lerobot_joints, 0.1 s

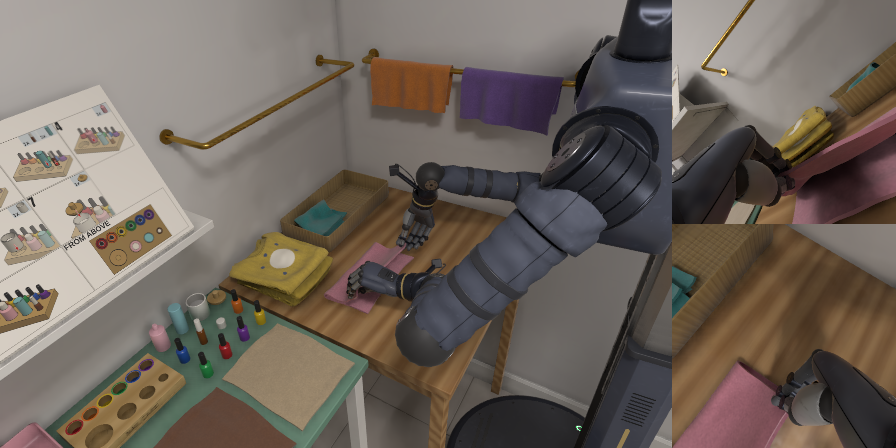R joints 8 14 -23 99 9 -89 123, 483 -148 50, 27 57 -78, 1 -81 -59, 0, tips 12 48 123, 21 44 124, 4 54 128, -12 47 122, -28 49 109. L joints 35 23 -97 85 -47 -77 112, 516 67 50, 66 5 -75, -75 2 -66, 0, tips 14 -40 124, 21 -50 126, 3 -49 126, -13 -47 122, -27 -49 110. Torso joints 839. Base. Camera 95 819 858, 43 -70 -58, -88 -47 -8
{"right_j1.pos": 7.6, "right_j2.pos": 13.6, "right_j3.pos": -22.6, "right_j4.pos": 98.9, "right_j5.pos": 8.9, "right_j6.pos": -89.4, "right_j7.pos": 122.6, "right_grip.pos": 0, "right_thumb_x.pos": 12.1, "right_thumb_y.pos": 47.6, "right_thumb_z.pos": 122.5, "right_index_x.pos": 21.0, "right_index_y.pos": 44.4, "right_index_z.pos": 123.5, "right_middle_x.pos": 3.7, "right_middle_y.pos": 53.8, "right_middle_z.pos": 128.4, "right_ring_x.pos": -12.4, "right_ring_y.pos": 47.2, "right_ring_z.pos": 122.0, "right_little_x.pos": -27.7, "right_little_y.pos": 48.7, "right_little_z.pos": 109.2, "left_j1.pos": 35.2, "left_j2.pos": 23.2, "left_j3.pos": -97.4, "left_j4.pos": 85.3, "left_j5.pos": -46.9, "left_j6.pos": -76.7, "left_j7.pos": 112.2, "left_grip.pos": 0, "left_thumb_x.pos": 14.2, "left_thumb_y.pos": -39.8, "left_thumb_z.pos": 124.4, "left_index_x.pos": 21.4, "left_index_y.pos": -50.1, "left_index_z.pos": 125.6, "left_middle_x.pos": 2.9, "left_middle_y.pos": -48.6, "left_middle_z.pos": 125.5, "left_ring_x.pos": -12.8, "left_ring_y.pos": -47.0, "left_ring_z.pos": 121.8, "left_little_x.pos": -27.2, "left_little_y.pos": -48.9, "left_little_z.pos": 109.5, "t1.pos": 839.1, "forward.pos": 0.0, "left.pos": 0.0, "turn_left.pos": 0.0}

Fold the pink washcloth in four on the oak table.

{"right_j1.pos": 6.5, "right_j2.pos": 13.5, "right_j3.pos": -23.0, "right_j4.pos": 99.2, "right_j5.pos": 8.5, "right_j6.pos": -90.4, "right_j7.pos": 122.9, "right_grip.pos": 0, "right_thumb_x.pos": 21.0, "right_thumb_y.pos": 83.7, "right_thumb_z.pos": 98.8, "right_index_x.pos": 18.0, "right_index_y.pos": 25.0, "right_index_z.pos": 112.2, "right_middle_x.pos": 5.6, "right_middle_y.pos": 34.7, "right_middle_z.pos": 118.5, "right_ring_x.pos": -12.3, "right_ring_y.pos": 47.7, "right_ring_z.pos": 121.9, "right_little_x.pos": -27.6, "right_little_y.pos": 48.7, "right_little_z.pos": 109.2, "left_j1.pos": 34.7, "left_j2.pos": 23.2, "left_j3.pos": -98.9, "left_j4.pos": 85.3, "left_j5.pos": -47.0, "left_j6.pos": -77.9, "left_j7.pos": 113.1, "left_grip.pos": 0, "left_thumb_x.pos": 21.3, "left_thumb_y.pos": -81.7, "left_thumb_z.pos": 99.6, "left_index_x.pos": 18.1, "left_index_y.pos": -24.2, "left_index_z.pos": 111.9, "left_middle_x.pos": 5.7, "left_middle_y.pos": -35.1, "left_middle_z.pos": 117.6, "left_ring_x.pos": -12.8, "left_ring_y.pos": -47.8, "left_ring_z.pos": 121.8, "left_little_x.pos": -27.1, "left_little_y.pos": -49.4, "left_little_z.pos": 109.5, "t1.pos": 839.3, "forward.pos": 0.0, "left.pos": 0.0, "turn_left.pos": 0.0}
